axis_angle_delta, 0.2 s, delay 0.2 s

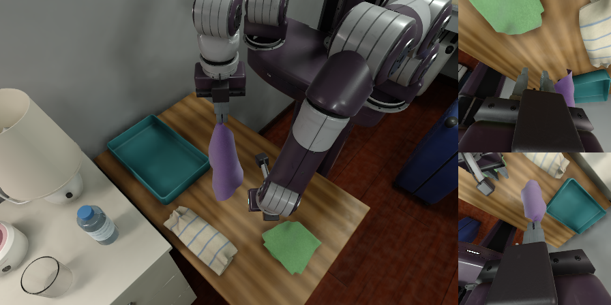R 405 -37 353, 0 -1 -100, 70 -71 0, 2. L 415 113 140, -27 -28 -92, 70 -71 0, 28. Base. Camera 706 275 790, -43 -42 -80, -68 73 -2

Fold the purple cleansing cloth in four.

right position: 0.4 -0.2 0.1; rotation: 0.00 0.01 -1.00 16.4; gripper: 0.2
left position: 0.2 -0.7 -0.1; rotation: -0.36 0.27 0.89 7.7
base: 0.0 0.0 0.0
